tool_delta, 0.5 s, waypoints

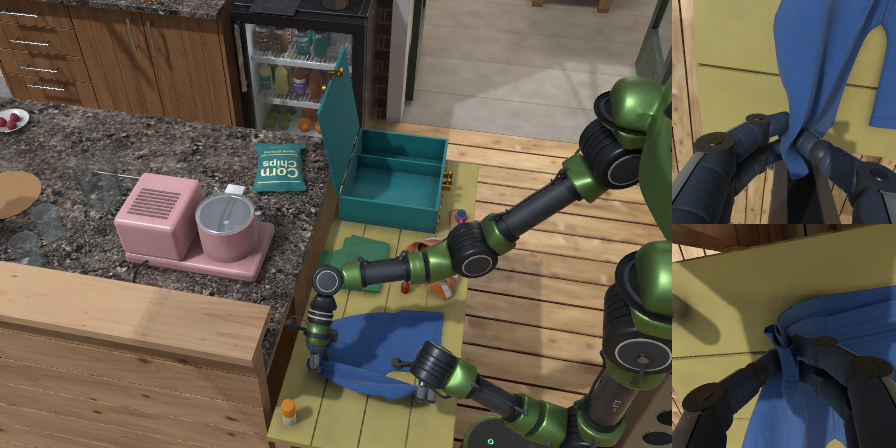R -52 1410 889, -2 99 -13, 26 13 96, 1, tips 0 -7 146, 12 11 146, -12 11 147. L 197 1355 777, 0 100 -2, 17 2 99, 0, tips 0 13 144, 12 -2 147, -12 -1 145. Base. Camera 1472, 0 72 70, 100 1 0

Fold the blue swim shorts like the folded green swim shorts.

R502526487508499498499t500530481i500479490m500476488 L498565474498500503500t500475486i500522487m500519489 B500500500
